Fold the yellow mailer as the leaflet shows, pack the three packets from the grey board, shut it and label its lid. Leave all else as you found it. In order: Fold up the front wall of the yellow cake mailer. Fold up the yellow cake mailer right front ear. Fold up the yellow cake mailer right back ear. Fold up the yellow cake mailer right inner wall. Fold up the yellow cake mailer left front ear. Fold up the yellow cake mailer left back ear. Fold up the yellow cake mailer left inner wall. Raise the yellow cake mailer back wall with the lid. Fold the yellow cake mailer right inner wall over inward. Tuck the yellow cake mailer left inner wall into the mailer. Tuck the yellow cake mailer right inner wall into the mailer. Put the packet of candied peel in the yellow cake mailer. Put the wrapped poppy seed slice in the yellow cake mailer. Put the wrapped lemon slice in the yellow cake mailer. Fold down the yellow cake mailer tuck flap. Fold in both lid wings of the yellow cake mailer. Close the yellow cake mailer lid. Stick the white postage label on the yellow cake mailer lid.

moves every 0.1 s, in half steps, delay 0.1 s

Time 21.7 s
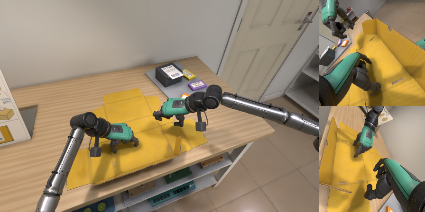C546 R513629356487598517403484517029t516517607i516577607m506544574r490540566l479539559e616584306 L470651337499600501407499463046t515494625i515411625m506456573r490460565l478460559e440611249

R525528579529458507500
R520542572527456497500
R511560563527456491500
R506570554525460487500
R501568539519470490500e452518510
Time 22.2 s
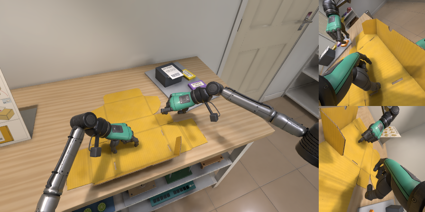C546 R518640375476591533405485474029t516516607i516577607m506544574r490540566l479539559e609591307 L470651337499600501407499463046t515494625i515411625m506456573r490460565l478460559e440611249

R499558522512482493500
R496548510507492495500
R491538504
R489530500
R489522500
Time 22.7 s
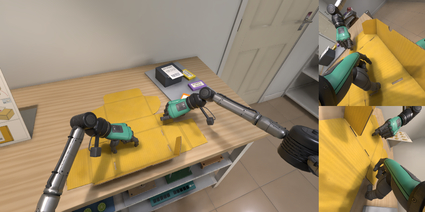C546 R517653379476590538408492462029t516516607i516577607m506544574r490540566l479539559e599596309 L470651337499600501407499463046t515494625i515411625m506456573r490460565l478460559e440611249

R494512501
R496510502500500500500t501500500
hold
Rt502500500
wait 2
R493508499t503500500
R488508498
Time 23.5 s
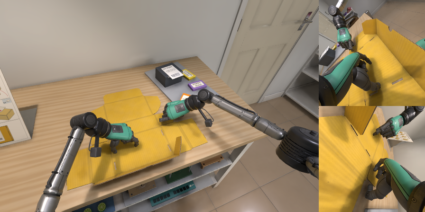C546 R516654379476589538408492462029t515517607i516577607m506544574r490540566l479539559e598597309 L470651337499600501407499463046t515494625i515411625m506456573r490460565l478460559e440611249

R486508497
R486508497t502499500
R486508497498498501500
R488506497
R490506498499498503500
